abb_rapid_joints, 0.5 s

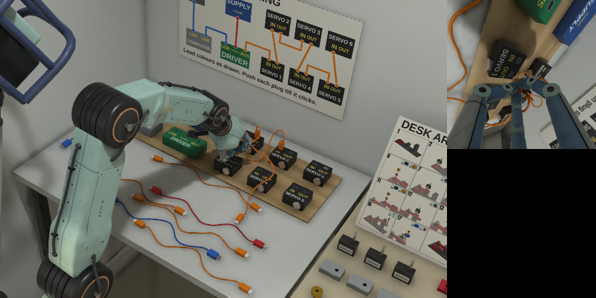R joints 4 1 108 5 22 -7, 565 -28 87, 58 -2 -82, 82 0 58, 9, tips 0 -13 142, 12 -5 144, -11 -5 144. Torso joints 56. Base. Camera -564 -673 1152, 66 40 -64, 56 -83 5
MoveAbsJ [3.6,1.0,108.3,4.9,21.9,-7.2], vmax, fine, tool0;
g_MoveTo 9.5;
Set_thumb [0.0,-13.0,142.0];
Set_index [12.3,-5.2,143.8];
Set_middle [-10.7,-5.0,144.3];
Set_torso [56.1];
Set_base [0.0,0.0,0.0];

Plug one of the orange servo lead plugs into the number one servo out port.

MoveAbsJ [2.5,1.3,110.5,-1.4,18.1,0.5], vmax, fine, tool0;
g_MoveTo 20.7;
Set_thumb [0.0,-2.5,135.9];
Set_index [-22.7,-12.1,117.7];
Set_middle [24.5,-13.2,116.7];
